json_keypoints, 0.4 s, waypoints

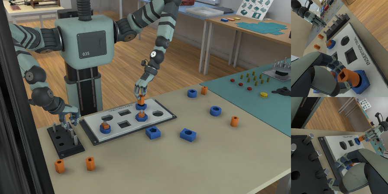R 450 -229 90, 0 0 -100, -39 92 0, 25, tips 12 21 104, 20 58 105, 5 59 105, -9 34 56. L 372 139 86, 0 -1 -100, -32 95 -1, 24, tips 13 -21 104, 20 -57 106, 5 -57 105, -8 -36 48. Base. Camera 1344 -406 698, -75 44 -49, 50 87 1
{"right": {"points": [449.7, -229.1, 209.6, 458.6, -249.4, 89.5, 441.0, -207.9, 89.6], "thumb": [12.1, 20.7, 104.2], "index": [19.9, 58.3, 105.1], "middle": [5.1, 58.5, 105.2], "ring": [-8.6, 33.5, 55.7]}, "left": {"points": [371.9, 139.9, 206.1, 365.0, 160.0, 86.0, 379.2, 118.7, 86.2], "thumb": [12.6, -20.9, 104.4], "index": [20.1, -57.3, 105.6], "middle": [5.2, -57.0, 105.4], "ring": [-8.2, -36.1, 48.2]}, "base": [0.0, 0.0, 0.000]}

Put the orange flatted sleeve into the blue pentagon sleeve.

{"right": {"points": [443.1, -227.2, 195.1, 452.1, -247.6, 75.1, 434.4, -206.0, 75.2], "thumb": [12.2, 20.8, 104.2], "index": [19.9, 58.4, 105.1], "middle": [5.1, 58.6, 105.2], "ring": [-7.9, 33.5, 55.4]}, "left": {"points": [366.6, 140.0, 200.7, 367.2, 154.2, 80.6, 376.9, 126.7, 81.0], "thumb": [12.7, -25.8, 103.4], "index": [20.1, -55.3, 104.6], "middle": [5.0, -54.0, 104.3], "ring": [-8.2, -35.1, 48.5]}}
